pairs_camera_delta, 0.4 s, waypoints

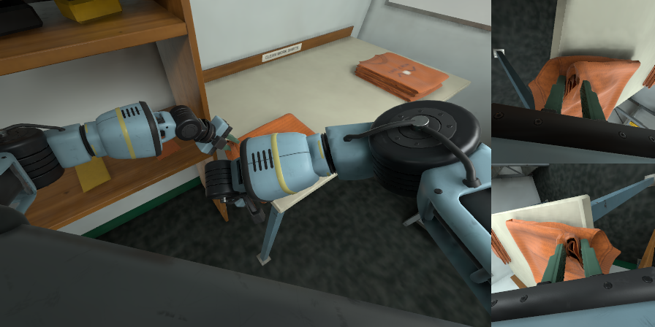R 66 73 570, 55 19 81, -62 74 25, 24. L -45 -67 681, 55 19 81, 63 -74 -25, 24. Base. Head 12 52. Camera 1350, 0 -62 -78

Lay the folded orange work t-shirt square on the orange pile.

R: position x=-16 y=+9 z=-7 rotation rx=+0.0 ry=-0.4 rz=+0.3 grip=+4 | L: position x=-16 y=+8 z=-6 rotation rx=-0.1 ry=-0.4 rz=+0.3 grip=+4 | base forward=+0 left=+0 turn_left=+0.0 | head pan=+0.1 tilt=+0.0
